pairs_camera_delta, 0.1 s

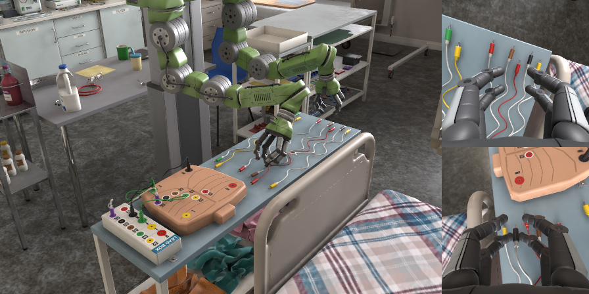R 154 43 1506, -42 91 -2, -62 -27 73, 23, tips 18 -20 147, 18 20 146, -18 12 145, -18 -11 144. L 448 -158 1827, 22 74 63, 88 13 -46, 38, tips 18 27 147, 18 -27 147, -18 -27 147, -18 27 147. Base. Camera 855, -3 -88 -48

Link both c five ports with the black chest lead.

R: position x=-4 y=-17 z=-12 rotation rx=+9.7 ry=+9.1 rz=-9.7 index index_x=+0 index_y=+0 index_z=+0 middle middle_x=-1 middle_y=-16 middle_z=-7 ring ring_x=+0 ring_y=+15 ring_z=-8 | L: position x=+3 y=+17 z=-6 rotation rx=+12.8 ry=+6.6 rz=-5.6 thumb thumb_x=+0 thumb_y=-1 thumb_z=+0 index index_x=+0 index_y=+1 index_z=+0 middle middle_x=+0 middle_y=+0 middle_z=+0 ring ring_x=+0 ring_y=+0 ring_z=+0 | base forward=+0 left=+0 turn_left=+0.0
